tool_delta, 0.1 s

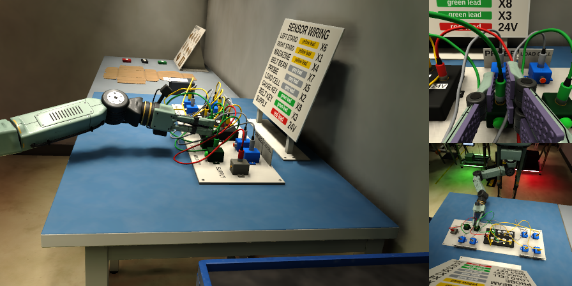R 5 321 1088, 97 17 18, 18 -1 -98, 12. Base. Camera 397, 3 32 95, 100 -9 0

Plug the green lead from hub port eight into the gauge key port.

R487500503500498501488 B500500500
